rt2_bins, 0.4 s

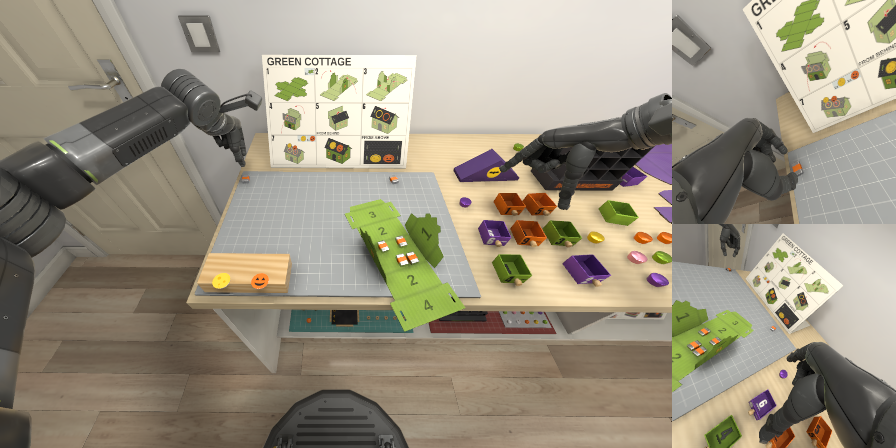R 473 -365 182, -7 13 -99, 87 49 0, 72, tips 15 -12 123, 15 106 124, 6 44 75, -10 40 66, -21 39 60. L 679 244 101, 1 -7 -100, -99 -17 0, 18, tips 15 -24 124, 15 -70 125, 6 -43 74, -10 -40 66, -21 -39 60. Base. Head 0 45. Camera 110 -1 491, 65 0 -76, 0 -100 0

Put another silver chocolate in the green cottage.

0 128 128 128 128 128 128 64 128 128 128 128 128 128 128 128 128 128 128 128 128 128 128 137 141 104 128 128 128 207 128 128 128 128 128 128 128 128 128 128 128 128 128 128 128 128 128 128 128 128
